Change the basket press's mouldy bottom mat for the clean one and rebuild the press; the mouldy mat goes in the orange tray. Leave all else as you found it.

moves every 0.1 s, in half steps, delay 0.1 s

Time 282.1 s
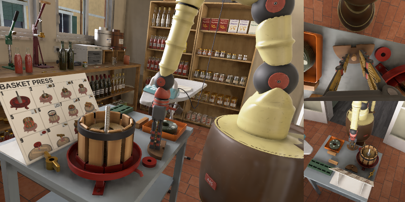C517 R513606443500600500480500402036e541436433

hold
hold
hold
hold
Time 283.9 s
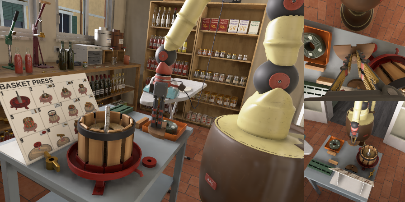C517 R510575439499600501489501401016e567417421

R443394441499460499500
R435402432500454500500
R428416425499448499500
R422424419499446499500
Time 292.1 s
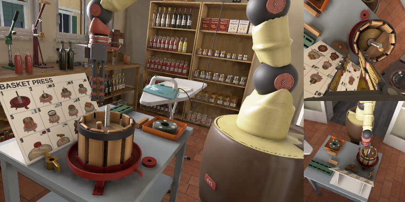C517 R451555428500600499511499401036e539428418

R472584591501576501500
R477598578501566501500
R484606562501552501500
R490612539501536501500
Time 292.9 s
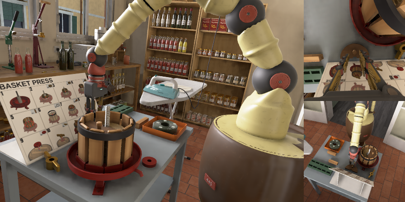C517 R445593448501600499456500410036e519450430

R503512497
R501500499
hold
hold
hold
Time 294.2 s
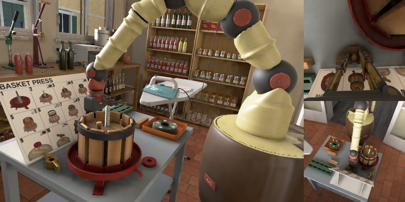C517 R445605447500600500456500410036e515458431

hold
R501496499500502500464
hold
R501496499500500500500
hold
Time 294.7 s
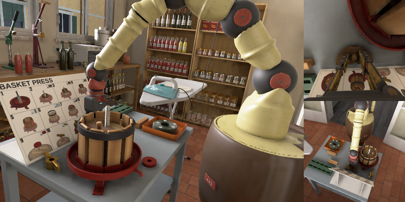C517 R445605447500600500455500411036e514458431

hold
hold
hold
hold
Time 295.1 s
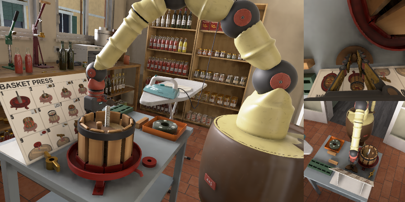C517 R445605447500600500456500410016e514458431

hold
hold
hold
hold
R503478500
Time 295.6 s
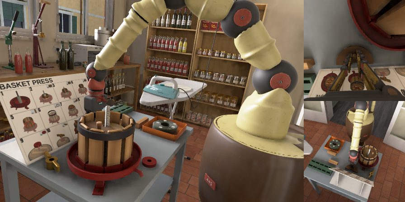C517 R445605447500600500456500410015e514458431

R504458499
R501432499
R503418497
R501410499
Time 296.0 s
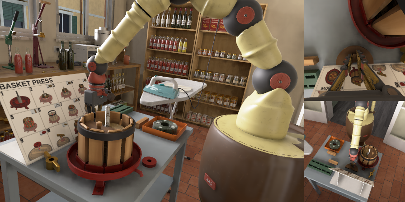C517 R445594447499600500456500410015e519451430

R504408499
R507398496500494500500
R510384490500486500500
R522376480501470499500
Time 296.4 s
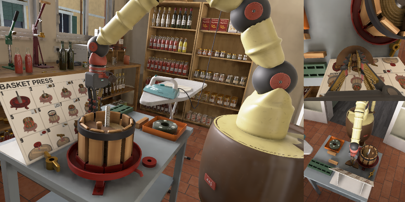C517 R446575446499600500460500408015e528440428

R535378467501452499500
R545392458500434497500
R553410451499422499500
R556430448499418499500
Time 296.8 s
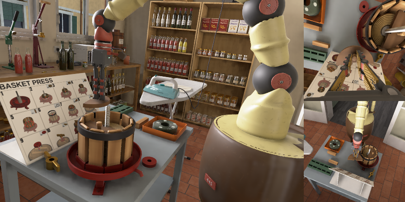C517 R454553439499600500500500400015e542427422

R557444447500418497500
R557456447500416497500
R557466447500416497500
R557476447499416499500
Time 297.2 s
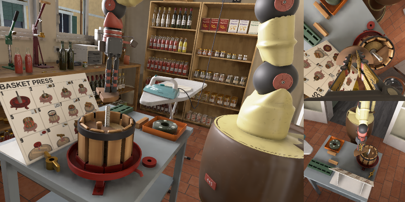C517 R465544429500600500555501417015e554420417

R556490448499420499500
R547518456499432499500
R535546465500448500500
R514554471500470500500
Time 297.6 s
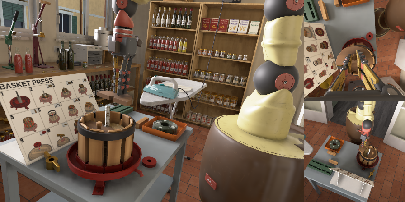C517 R474547420500600500588500452015e560418413

R498544472
R490528474
R491520476
R495508486
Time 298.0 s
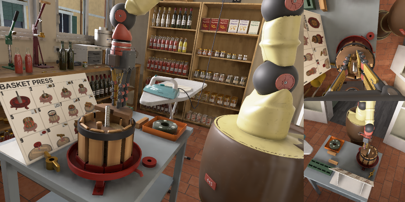C517 R472555414500600500590500456015e555420412

R499500493
hold
hold
hold
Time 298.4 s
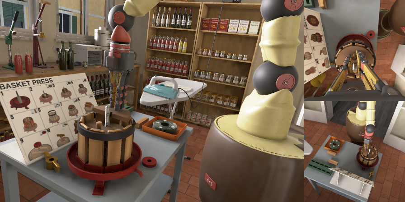C517 R472556413500600500590500456015e555420411

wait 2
R503498497
R500498494
R499498493
R499496493
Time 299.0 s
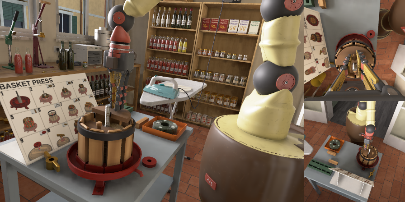C517 R472556413500600500590500456015e554421411

R502500496
R501504499
R503508500
R503508500
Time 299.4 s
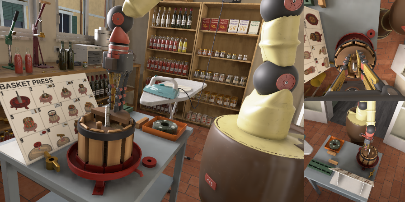C517 R471557412500600500590500456015e553421411

R503508500
R503508500
R503508500
R503508500
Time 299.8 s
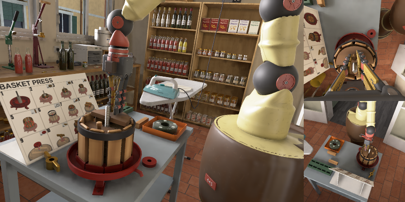C517 R471560412500600500590500456015e552422411

R503508500
R503508500
R501508499
R501508499
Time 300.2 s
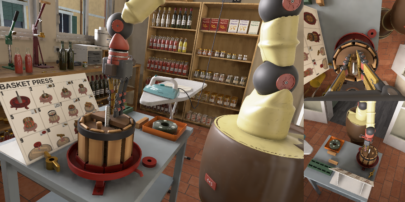C517 R471562412500600500590500456015e551423411

R503508500
R503508500
R503508500500500500500
R501508499
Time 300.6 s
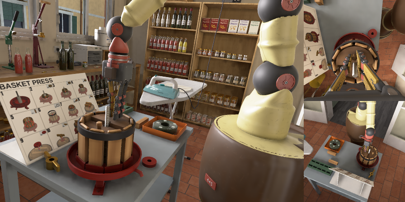C517 R471565412500600500590500456015e549424411

R501508499
R503508500
R503508500
R503508500
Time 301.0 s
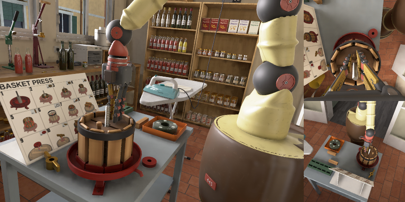C517 R471567412500600500590500456015e548425411

R503506500
hold
R501496499
hold
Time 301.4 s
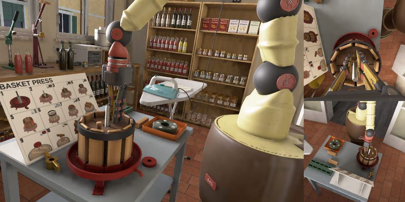C517 R471567412500600500590500456015e547425411

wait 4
R503496500500500500521
R503498500
hold
hold
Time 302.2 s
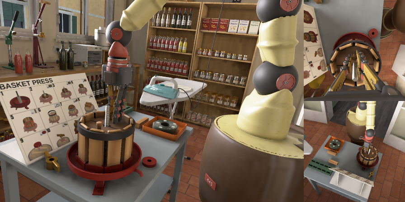C517 R471567412500600500590500456015e547425411

hold
hold
R503496500
hold
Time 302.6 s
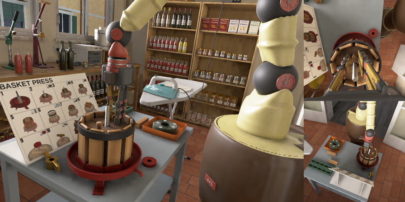C517 R471567412500600500590500456036e547425411

hold
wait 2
R503494500
R503490500
R503478500
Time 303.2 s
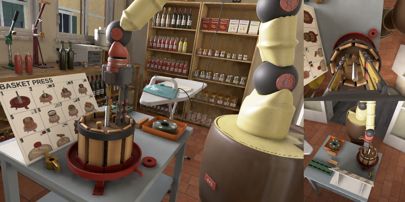C517 R471567412500600500590500456036e548425411

R503466500
R503458500
R503456500
R501466499
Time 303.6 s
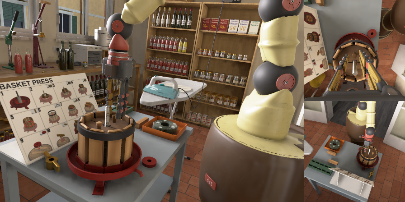C517 R472560412500600500590500456036e552422411

R501482499
hold
hold
hold
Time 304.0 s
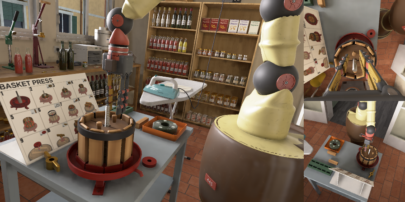C517 R471558412500600500590500456036e553422411

R507482513500506500540
R510472529500514500540
R518480560500528500540
R525504586500542500540
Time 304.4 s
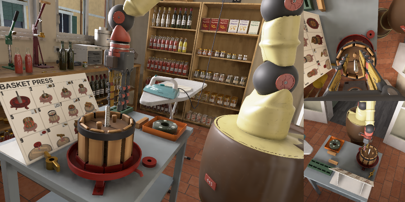C517 R473555418500600500585500448037e555420413

R527526603500550500540
R527536609500552500540
R530542612501554499540
R530544614503556500540
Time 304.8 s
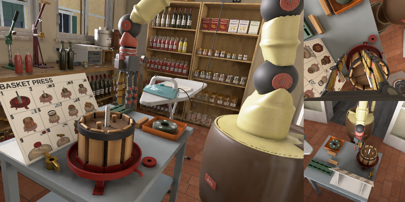C517 R478562439500600499561499421068e554422422

R531546616503556500540
R532546617503556500540
R534546616503558500538
R532546617503558500500
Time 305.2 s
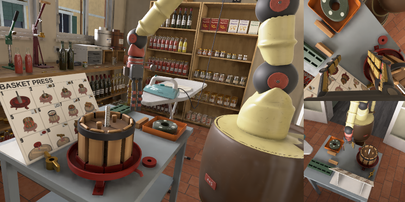C517 R484571463500600499525499403103e551427434

R532546617503558500500
R531546616503556500500
R532548614503556500500
R531552613503554500500
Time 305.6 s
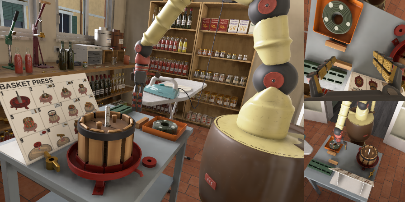C517 R490581487500600499485499401124e548434448

R529556602503548500500
R524560584503540500500
R516552553503526500500
R508538526503514500500
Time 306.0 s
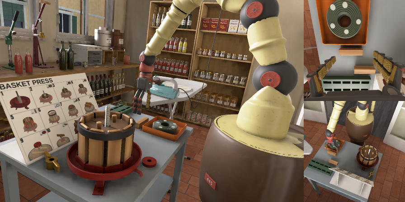C517 R494593504500600498458499409124e545443461

R503518506
R503506500
R503500500
hold
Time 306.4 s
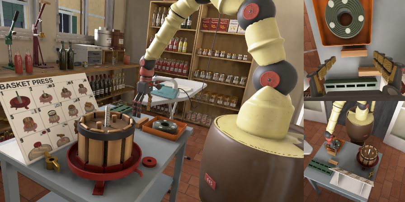C517 R494596505500600500456500410124e544445462

hold
hold
hold
R504518499
R503538500
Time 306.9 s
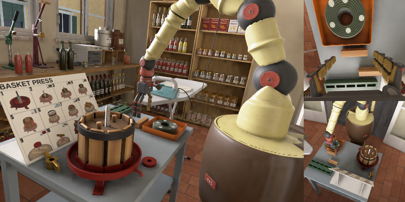C517 R494597505500600500456500410124e544446462

R503550500500502500500
R500540500
R503524497
hold
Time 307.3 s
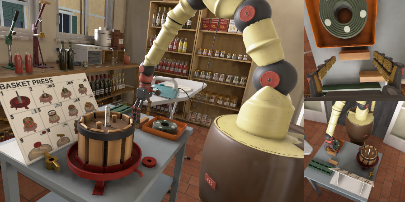C517 R494606506501600499455500410124e540452465

hold
hold
hold
R503498500500500500460
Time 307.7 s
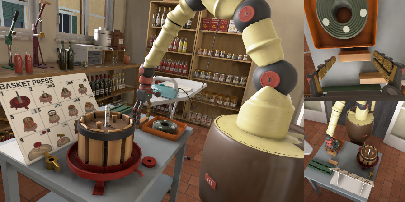C517 R494606505500600500455500410124e540451465

R503496500500500500460
R503496500500500500460
hold
R501496499501500501460
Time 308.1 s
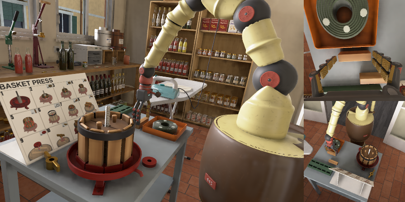C517 R494606506500600500455500410112e540452465

R501496499501500501460
R503498497500500500490
R503498497500500500490
R501498499500500500490
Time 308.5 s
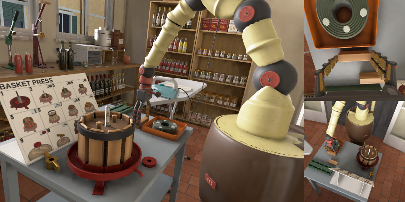C517 R494606506500600500455500410109e540451465

hold
hold
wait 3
R503480500
R502460496
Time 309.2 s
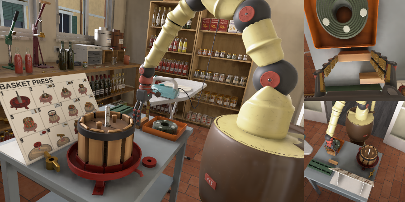C517 R494606505500600500456500410109e541451465

R499428482
R497408462
R488398434
R485404410
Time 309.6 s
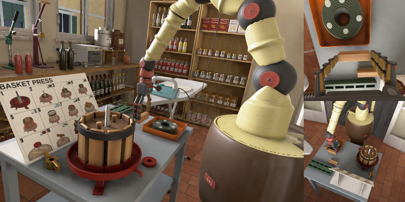C517 R493590499499600500455500410109e546440456

R480416393
R479426386
R479432383
R479434383
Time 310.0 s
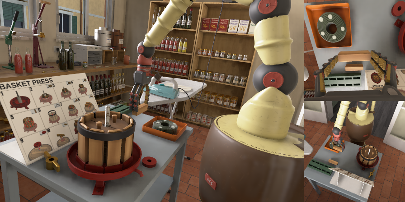C517 R489576479500600501455501411109e551429440

R478434382
R478434379
R479436377
R479436380
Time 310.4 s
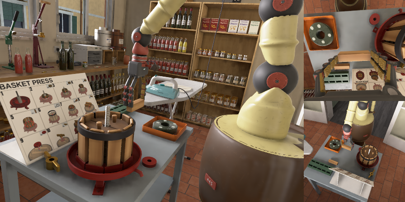C517 R485564456500600501455501411109e557422426

R479436380
R478434382
R478434382
R478436382
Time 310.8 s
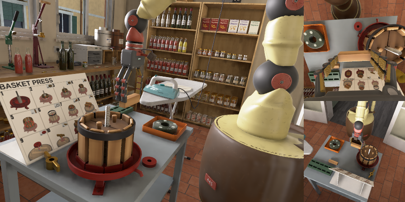C517 R480551432500600501455501411109e563417416

R477440385
R482450389
R483474399
R484506412
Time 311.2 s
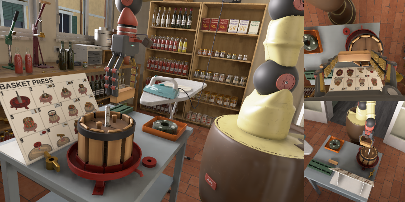C517 R475540407500600501455501410109e565416409

R489546444
R495572477
R501572499
R501554504
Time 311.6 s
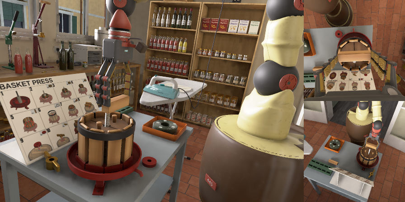C517 R474551399501600500455501410109e557420406

R503528503
R503512500
hold
R503498500500498500500
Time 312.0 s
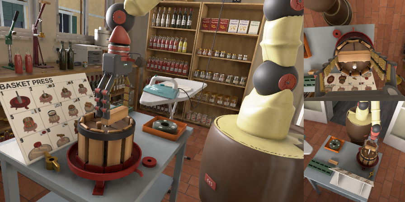C517 R474557399500600500455500410109e555421406

hold
hold
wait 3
R501498501
hold
